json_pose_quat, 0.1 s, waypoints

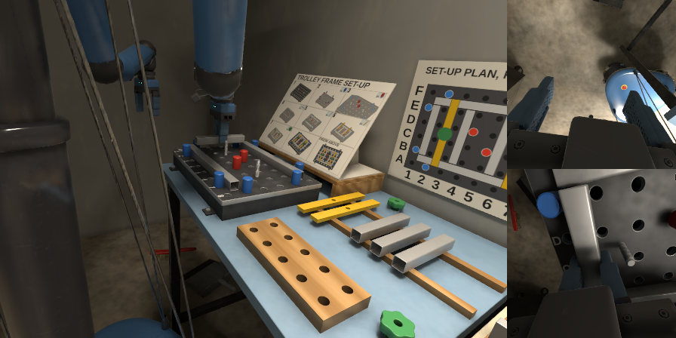R 449 84 96, 0 0 -100, -41 -91 0, 25. L 433 464 131, 0 0 -100, 0 -100 0, 94. Base. Camera -244 -519 331, 78 52 -34, 58 -81 9
{"right": {"position": [0.449, 0.084, 0.096], "rotation": [0.001, 0.978, -0.211, 0.002], "gripper": 0.025}, "left": {"position": [0.433, 0.464, 0.131], "rotation": [0.000, 1.000, 0.000, 0.000], "gripper": 0.094}, "base": [0.000, 0.000, 0.000]}

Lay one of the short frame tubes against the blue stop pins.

{"right": {"position": [0.449, 0.084, 0.093], "gripper": 0.014}, "left": {"position": [0.433, 0.464, 0.132]}}
